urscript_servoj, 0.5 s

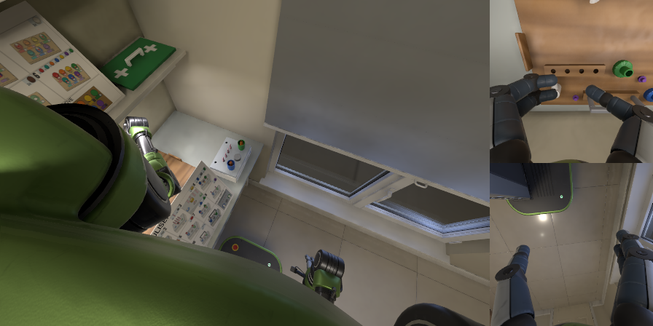R joints -1 -38 112 0 -108 0, 152 -219 70, 11 0 -99, 99 0 11, 126, tips 0 -75 146, 12 74 147, -12 74 147. L joints 57 22 66 -35 -105 -69, 296 664 140, 2 -1 -100, -99 12 -2, 38, tips 0 28 130, 12 -27 131, -12 -26 131. Torso joints 785. Base. Head 25 62. Camera 90 29 991, 43 20 -88, 42 -91 0
servoj([-0.0107, -0.6650, 1.9625, 0.0039, -1.8875, 0.0067]) # right
rq_move(0) # right
set_thumb([0.000, -0.075, 0.146]) # right
set_index([0.012, 0.074, 0.147]) # right
set_middle([-0.012, 0.074, 0.147]) # right
servoj([0.9983, 0.3891, 1.1500, -0.6192, -1.8269, -1.1960]) # left
rq_move(179) # left
set_thumb([0.000, 0.028, 0.130]) # left
set_index([0.012, -0.027, 0.131]) # left
set_middle([-0.012, -0.026, 0.131]) # left
set_torso([0.785])
set_base([0.000, 0.000, 0.0000])
set_head([0.4357, 1.0816])

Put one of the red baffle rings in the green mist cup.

servoj([-0.0097, -0.6648, 1.9623, 0.0031, -1.8875, 0.0057]) # right
servoj([1.3255, 0.2919, 1.2213, -0.6133, -1.8602, -1.1073]) # left
rq_move(178) # left
set_middle([-0.012, -0.027, 0.131]) # left
set_base([0.000, 0.000, -0.0001])
set_head([0.4370, 1.0817])
